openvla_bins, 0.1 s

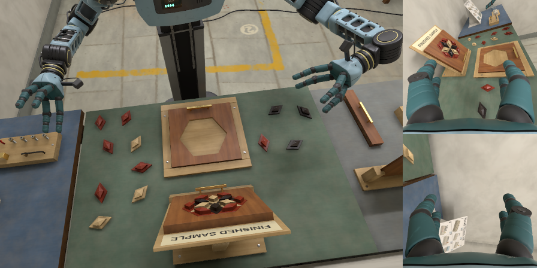R -434 -46 670, 6 89 -44, 8 -45 -89, 112, tips 19 -66 131, 19 66 131, -19 66 131, -19 -66 131. L 308 -118 691, -84 52 14, -25 -61 75, 112, tips 19 66 131, 19 -66 131, -19 -66 131, -19 66 131. Base. Camera 1653, -4 -49 -87

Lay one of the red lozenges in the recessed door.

126 128 128 126 129 130 255 128 128 128 128 128 128 128 128 128 128 128 128 128 128 128 128 128 128 255 128 128 128 128 128 128 128 128 128 128 128 128 128 128 128
